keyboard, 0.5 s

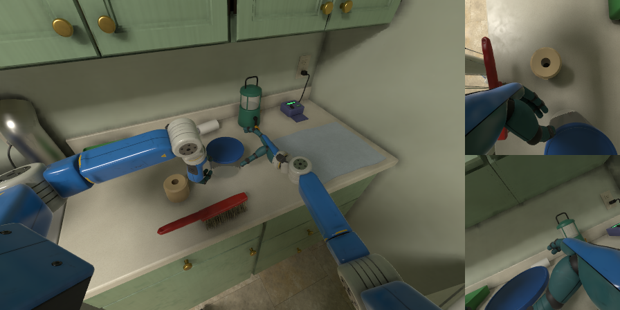R 36 476 549, -95 26 17, 10 -26 96, 96, tips 15 -31 113, 21 124 112, 4 125 113. L -82 484 455, 36 57 74, 25 -82 52, 28, tips 15 -25 124, 21 -68 125, 4 -68 125. Base. Camera 589, 0 69 72, 100 0 0

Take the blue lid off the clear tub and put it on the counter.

R> d1 r1 s1 L> d2
